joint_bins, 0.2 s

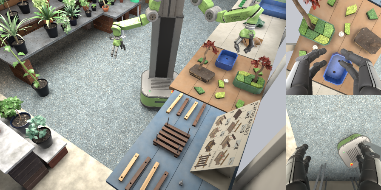R joints 81 -27 26 79 153 92 -78, 120 -439 731, 0 0 -100, -86 51 0, 126, tips 18 -74 147, 18 74 147, -18 74 147, -18 -74 147. L joints 40 1 53 66 67 -144 104, 475 476 1042, 23 -3 -97, -13 -99 0, 36, tips 18 26 147, 18 -26 147, -18 -26 146, -18 26 147. Torso joints 815. Base. Camera 1685 -199 1854, -68 0 -73, -3 100 2

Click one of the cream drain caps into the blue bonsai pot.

128 128 128 128 128 128 128 255 128 128 128 128 128 128 128 128 128 128 128 128 124 135 120 124 127 129 114 72 128 128 128 128 128 128 128 128 128 128 128 128 128 128 128 128
